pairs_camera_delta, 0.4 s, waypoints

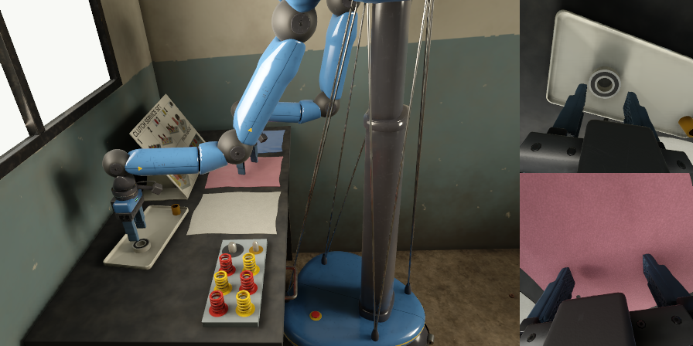R -45 -30 1568, 9 87 48, 44 -46 77, 94. L -360 169 1189, 9 87 48, 8 -48 87, 52. Base. Camera 1545, -9 -87 -48

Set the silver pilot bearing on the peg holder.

R: position x=+0 y=+0 z=+0 | L: position x=+6 y=+42 z=+21 grip=+18 | base forward=+0 left=+0 turn_left=+0.0
